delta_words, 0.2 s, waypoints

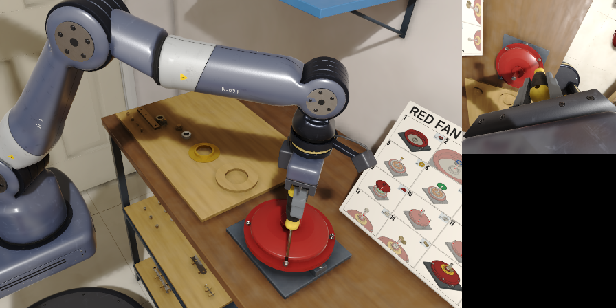R 134 494 497, 0 100 1, -34 1 -94, 31. Base. Camera 715, 2 62 79, 100 -3 0

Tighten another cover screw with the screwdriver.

R away 1 ccw 30 close 10 B500500500
